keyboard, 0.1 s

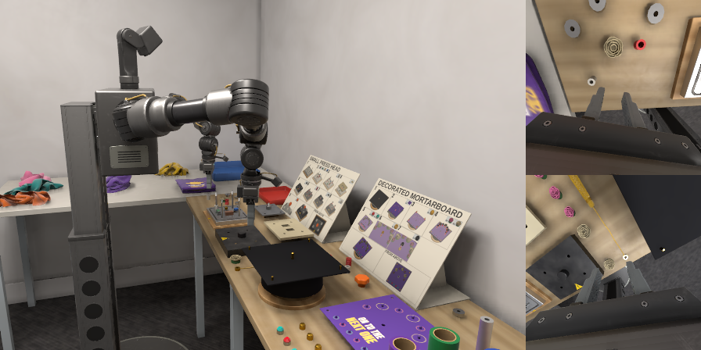R -34 445 1239, 0 100 0, -2 0 -100, 46. L -264 520 1945, 0 100 0, 4 0 -100, 32. Base. Camera 611, 0 23 97, 100 -1 0

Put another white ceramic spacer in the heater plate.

L> a3 f12 w12
